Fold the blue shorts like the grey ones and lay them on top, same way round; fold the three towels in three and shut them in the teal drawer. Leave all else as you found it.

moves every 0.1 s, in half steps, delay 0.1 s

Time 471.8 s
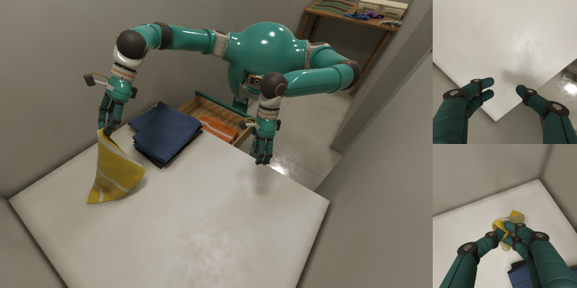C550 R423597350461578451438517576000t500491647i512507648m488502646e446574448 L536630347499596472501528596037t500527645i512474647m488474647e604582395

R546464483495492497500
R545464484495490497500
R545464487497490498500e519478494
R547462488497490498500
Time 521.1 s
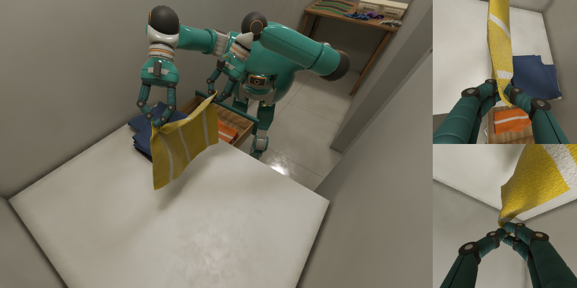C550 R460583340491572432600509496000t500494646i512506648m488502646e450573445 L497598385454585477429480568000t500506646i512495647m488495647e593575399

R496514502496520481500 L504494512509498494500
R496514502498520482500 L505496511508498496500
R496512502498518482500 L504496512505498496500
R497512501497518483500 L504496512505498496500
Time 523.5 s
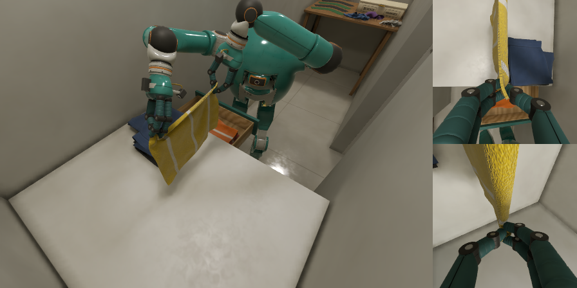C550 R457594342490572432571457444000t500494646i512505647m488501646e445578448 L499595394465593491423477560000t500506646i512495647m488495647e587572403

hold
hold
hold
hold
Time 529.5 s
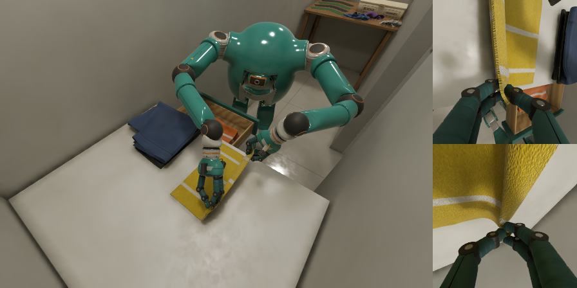C550 R494650315497568427583462460000t500494646i512506647m488502646e468605426 L534652366457588521431453555000t500506646i512495647m488495647e623613392

R512520489498498499500 L514518490503500502500
R514518490 L512518489503502502500
R511518491 L512518489503500502500
R511516491 L511518491505500503500
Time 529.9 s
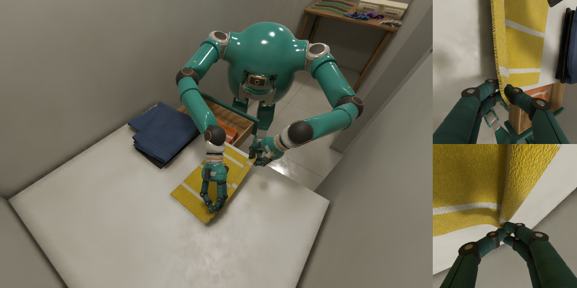C550 R496655313498568426583461461000t500494646i512506647m488502646e472608425 L537657364456586524432450554000t500505646i512495647m488495647e624615393

R511516491 L511516491
R511516491497500501500 L511516491503502502500
R510516492 L511516491503502502500
R509514494498498499500 L510516492503500502500
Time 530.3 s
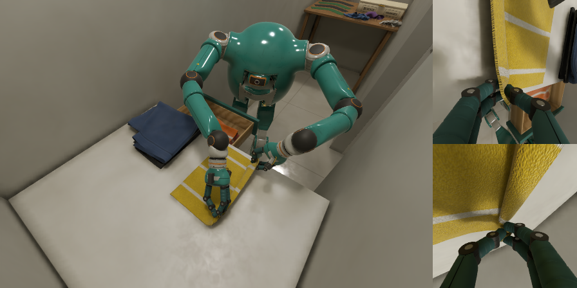C550 R499658311497567426583461462000t500494646i512506647m488502646e476611423 L540660362454585527434447553000t500505646i512495647m488495647e625618393

R508510496 L505508496
R501504498500500500500
L500500500
hold
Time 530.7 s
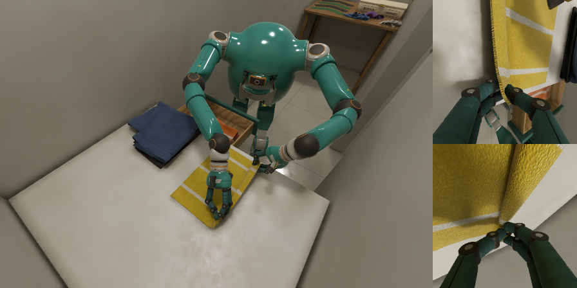C550 R500660310498567425584460462000t500494646i512506647m488502646e477612423 L540662361453584528434446552000t500505646i512495647m488496647e625618393

hold
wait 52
R504502498501496503500 L505502496502500501500
R508504496500494507500 L507504493502500504500
R510504492500492510500 L510506492504500505500
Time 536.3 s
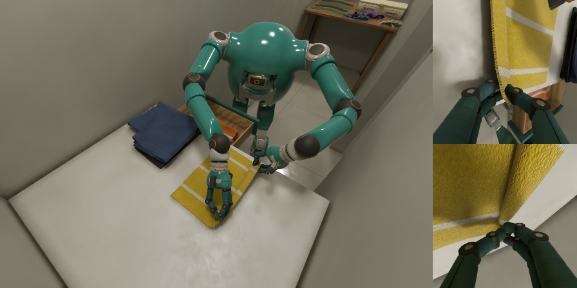C550 R501660310498567425585462464000t500494646i512506647m488502646e478612423 L541662360452583528435445552000t500505646i512495647m488495647e625619393

R510504492500492510500 L510506492504500505500
R509504494500492510500 L510504492502498504500
R508504496502492508500 L507504493502498504500
hold
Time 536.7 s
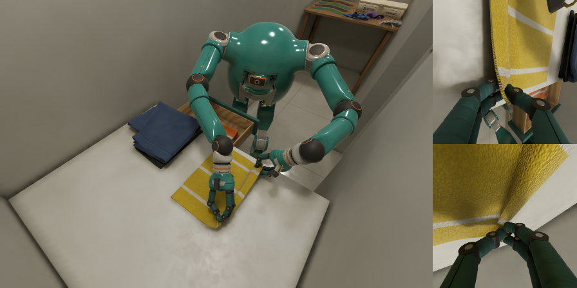C550 R503661309498567426590469470000t500494646i512506648m488502646e482612422 L543663359449581530436442550000t500505646i512495647m488496647e626620394

R501500498
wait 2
Rt500514493m500491495 Lt500472482m500522487
Rt500507495i500494496m500498497 Lt500482489i500514492m500514492
Rt500493499i500507499m500511500 Lt500501496i500497497m500497497
Rt500484499i500516499m500520500 Lt500515499i500486499m500485499
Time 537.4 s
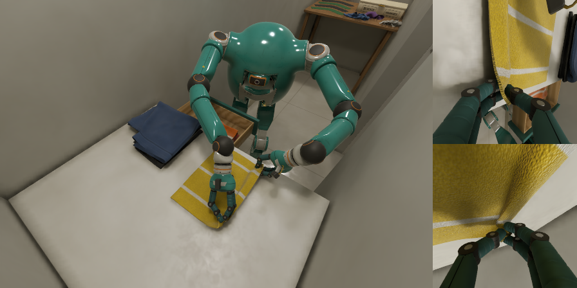C550 R503661308498567426590469470000t500492645i512507647m488504646e482612422 L543663359449581530436441550000t500506645i512494646m488495646e626620394

Rt500482501i500517500m500520501 Lt500517500i500484500m500483500
Rt500487501i500515500m500517501 Lt500517502i500484501m500484501
Rt500495500m500509500 Lt500507501i500493501m500493501
Ri500502500m500502500 Lt500501500i500499500m500499500
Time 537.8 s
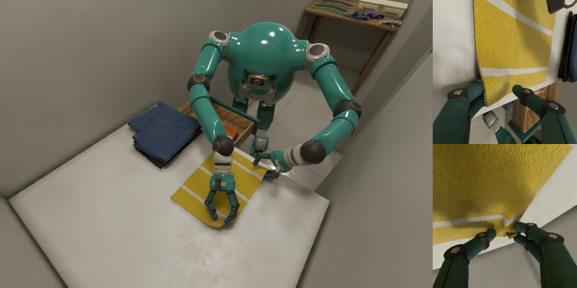C550 R503661308498567426590469470033t500476645i512525647m488525647e482612422 L543663359449581530436441550028t500523645i512478646m488478646e626620394

Ri500498500m500498500 Lt500499500m500501500
hold
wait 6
R503494499 L509496494
R506488499 L518492488
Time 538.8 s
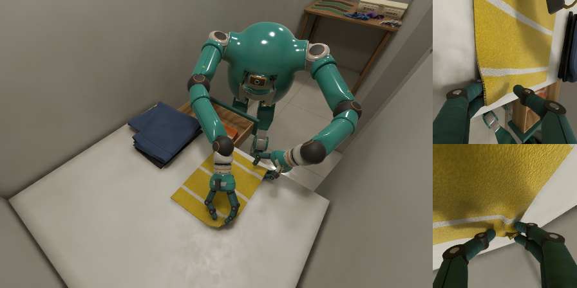C550 R503661308498567426590469470031t500476645i512523647m488523647e482612422 L543663359449581530436441550027t500523645i512479646m488479646e627620394

R509484501 L519488486
R508482503499500502500 L517488485
R504480505 L513486487498500499500
R504480505501496503500 L510484490498500496500
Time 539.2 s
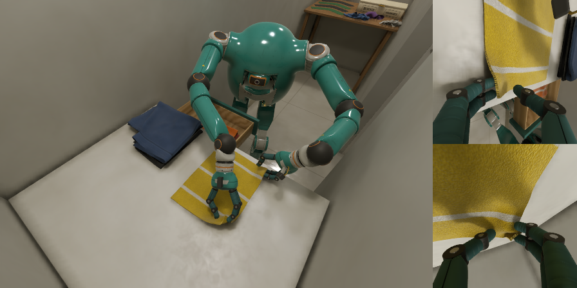C550 R505657309498567426590470470031t500476645i512523647m488523647e481610422 L548661355449581530436441550027t500523645i512479646m488479646e628618393

R504478508503490509500 L506482492496500495500
R503478509505486513500 L503482492492500494500
R500476510506486516500 L502480494490498493500
R501476513508486517500 L500478493492498494500
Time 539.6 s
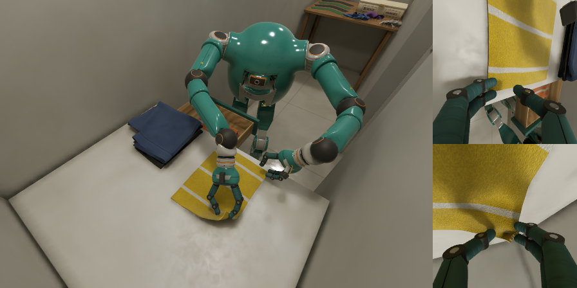C550 R505653311499569427595477477031t500476645i512523646m488523647e479606422 L549657353452584526434446552027t500523645i512479646m488479646e628615393

R500478514508484517500 L500478493492498494500
R497478515506486516500 L497476493492498494500
R496478517505486513500 L497476493493500493500
R495478518505486513500 L497478493493500493500
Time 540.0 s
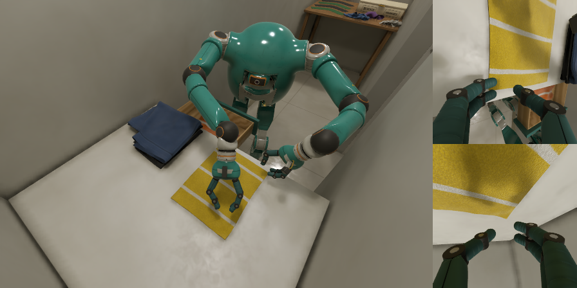C550 R505647314498572430599491487031t500476645i512523646m488523647e477601423 L549652352456587520431453555027t500523645i512479646m488479646e627611392

R493480517505488513500 L495480494493498495500
R494482515505490511500 L496482495493498495500
R499490509503494507500 L498488496
hold
